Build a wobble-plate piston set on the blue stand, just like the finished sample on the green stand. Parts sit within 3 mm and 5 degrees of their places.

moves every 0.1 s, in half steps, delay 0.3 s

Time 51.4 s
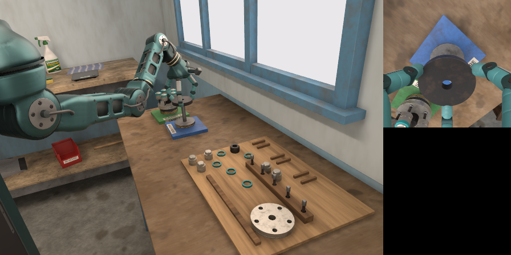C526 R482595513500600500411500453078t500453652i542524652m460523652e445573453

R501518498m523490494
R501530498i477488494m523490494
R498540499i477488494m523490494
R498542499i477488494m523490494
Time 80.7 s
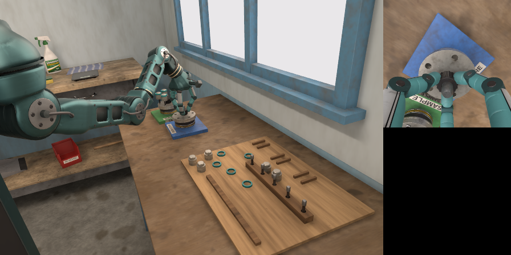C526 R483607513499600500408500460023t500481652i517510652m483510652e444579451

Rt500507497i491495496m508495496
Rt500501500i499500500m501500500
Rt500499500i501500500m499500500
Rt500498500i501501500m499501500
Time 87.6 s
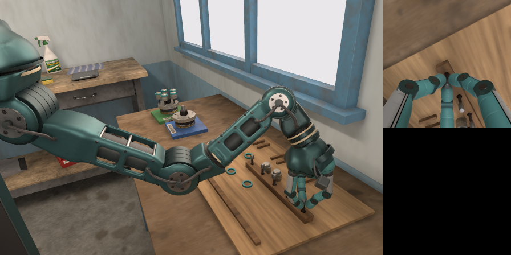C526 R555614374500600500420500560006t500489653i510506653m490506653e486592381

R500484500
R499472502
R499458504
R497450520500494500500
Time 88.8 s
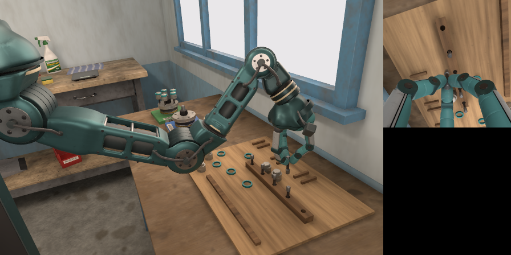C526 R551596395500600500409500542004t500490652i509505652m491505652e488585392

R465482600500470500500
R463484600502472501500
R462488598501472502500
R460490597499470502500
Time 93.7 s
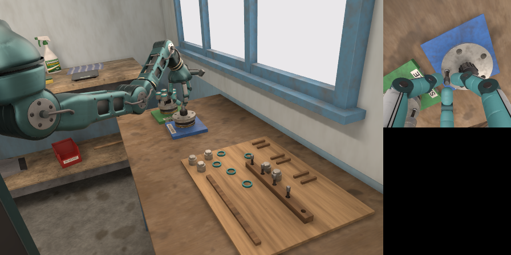C526 R482601522500600500438500421017t500483652i514508653m486508652e447570453

R553490402498524499500
R553496402498524499500
R553502402498526501500
R553506400498528501500
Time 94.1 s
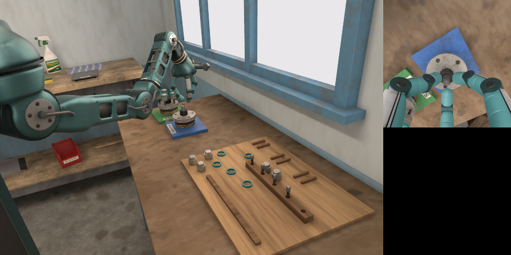C526 R489592508500600501429501429020t500482652i516509653m484509652e452575449

R553508400498528499500
R553508402500528500500
R553510402500528500500t500499500
R553510402498528501500
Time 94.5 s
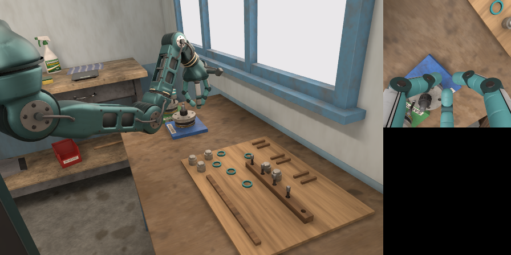C526 R500592487500600500417500444020t500482652i516509653m484509652e459583441

R550512404498528501500
R550512404498530499500
R552514404498530499500
R552512404500530500500
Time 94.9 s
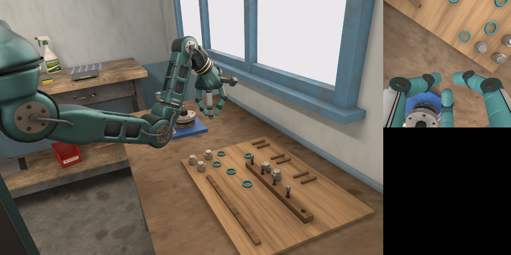C526 R511595465500600501407500463021t500481652i516509653m484509652e466589430

R553514402500530500500
R551514402498530499500
R550514404498530499500
R552514404500530500500
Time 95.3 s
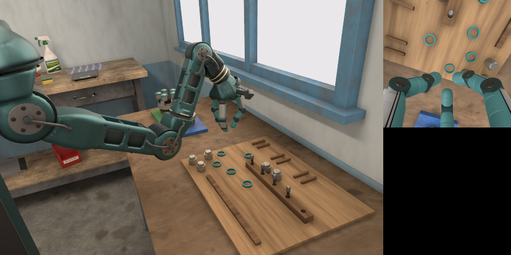C526 R522597444500600501401500485021t500481652i516509653m484509652e472593419

R553514402500530500500
R552514404498530499500
R550512404498528499500
R550512404498526499500
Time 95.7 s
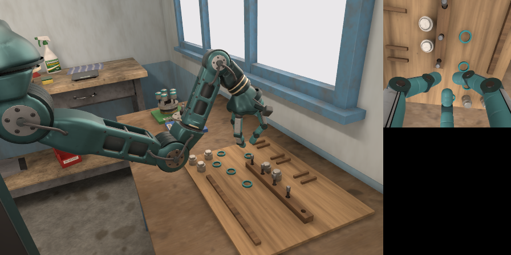C526 R533600422500600501400500508021t500481652i516509653m484509652e478595407

R549510409500524500500
R544508419501522498500
R532508442499516498500
R517512465498508499500
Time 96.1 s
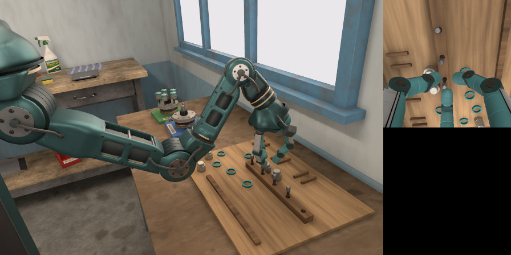C526 R543603401499600500404499529021t500481652i516509653m484509652e483593395

R508508484
hold
R500500500501500498500
hold
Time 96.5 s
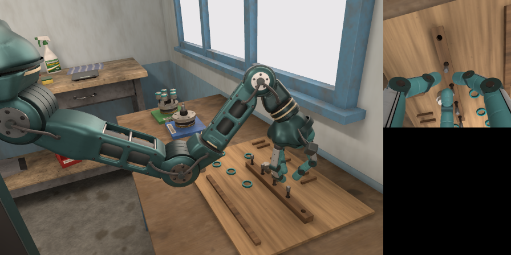C526 R550606387499600500408499540021t500481652i516509653m484509652e485591388

hold
R500518500
R500536500
R498542499
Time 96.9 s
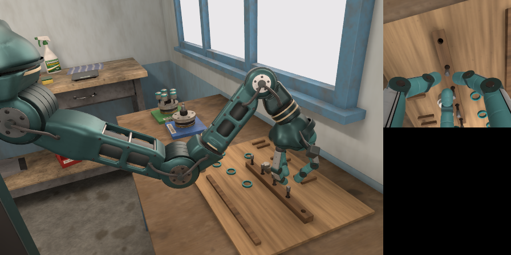C526 R551606387500600500408500540021t500481652i516509653m484509652e485592387

R500534500
R500520500
hold
hold
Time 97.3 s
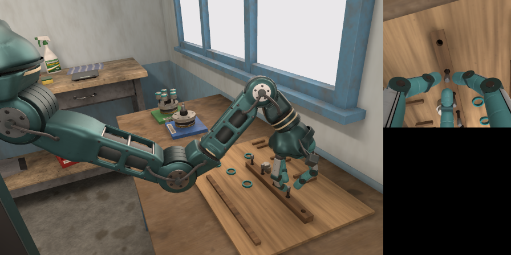C526 R551612387500600500408500540021t500481652i516509653m484509652e483595387

hold
Rt500504500i495497500m504498500
hold
Rt500504500i495497500m504498500
Rt500504500i495497499m504497500
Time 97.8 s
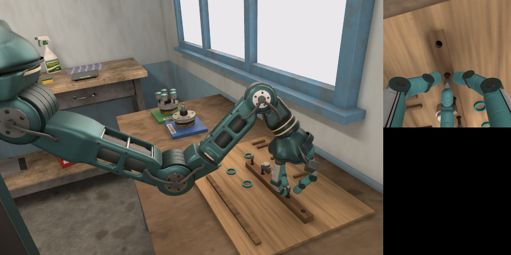C526 R551615387500600500408500540021t500481652i516509653m484509652e482597387

Rt500504500i495497499m504498500
Rt500504500i495497500m504497500
Rt500501500i499499500m501499500
Rt500505497i493496495m508496495
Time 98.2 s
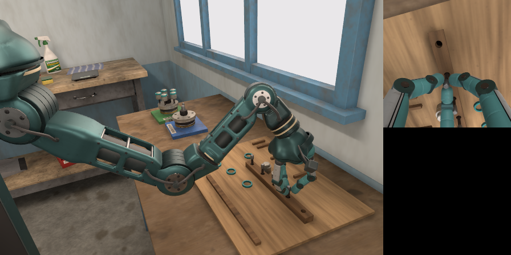C526 R551615387500600500408500540009t500486652i510506653m489507653e482597387

R500502500t500510494i486492490m514492490
Rt500514492i482490487m518490487
R500494500t500513493i484490489m517490489
R500484500m516491490
R499470504
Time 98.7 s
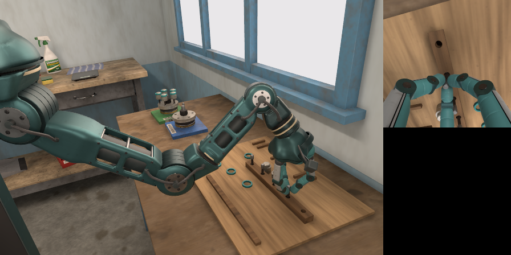C526 R551615387500600500408500540005t500488652i508505652m490505652e482597387

R500456508
R499450529500496500500
R498450555500492500500
R496454580499490502500
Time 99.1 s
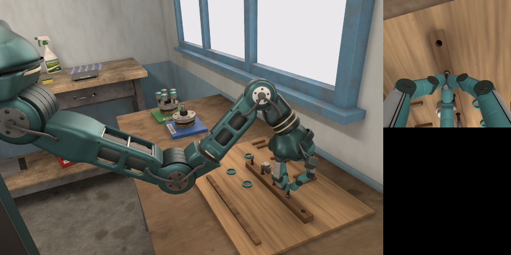C526 R550611387500600500408500540004t500488652i508504652m491505652e483595387

R492456593499488502500
R486460600500486500500
R483462603501484498500
R477464604500484500500
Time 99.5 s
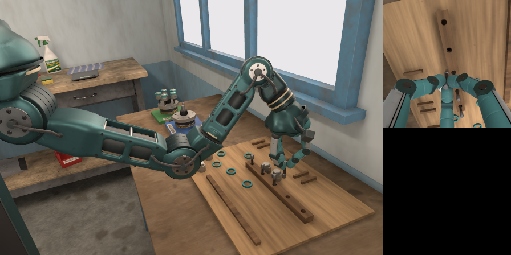C526 R550601398500600500407500536004t500488652i508504652m491505652e486588394

R473466603500486500500
R469470601502486501500
R465472602502486501500
R461474599500486500500
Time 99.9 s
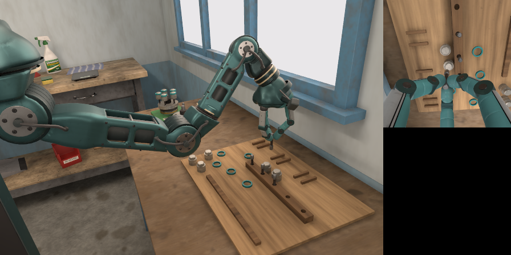C526 R547592420500600500403500525004t500488652i508504652m491505652e486581407

R458476598500484500500
R452478597502484501500
R448478596502486501500
R443480592500486500500
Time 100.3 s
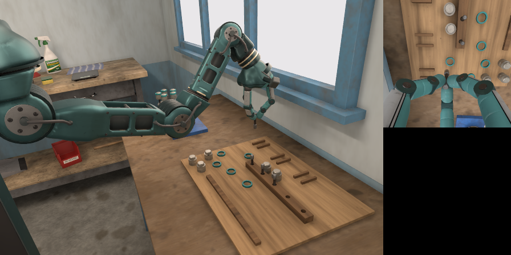C526 R540586442500600500401500515004t500488652i508504652m491505652e482574420

R439482591500484500500
R435486588500484500500
R434488586500486500500
R431490583502486501500
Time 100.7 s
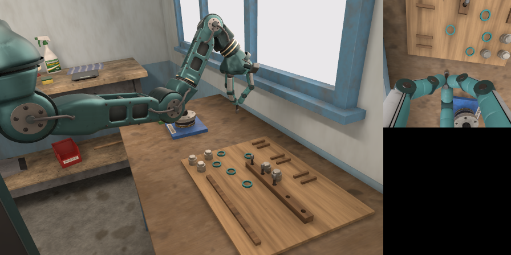C526 R529582463500600500400500503004t500488652i508504652m491505652e475569432

R425490582502486501500
R419496578500484500500
R418500576500484500500
R415506571502486501500
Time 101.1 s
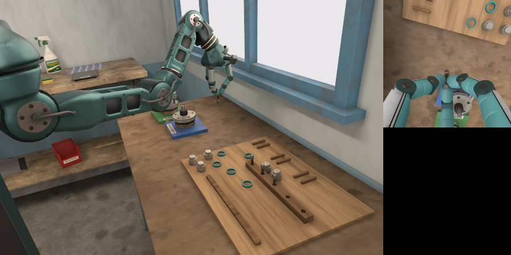C526 R515579483500600500400500492004t500488652i508504652m491505652e466565443

R412510566502486501500
R411522561500486500500
R412532558500486500500
R421546548500488500500
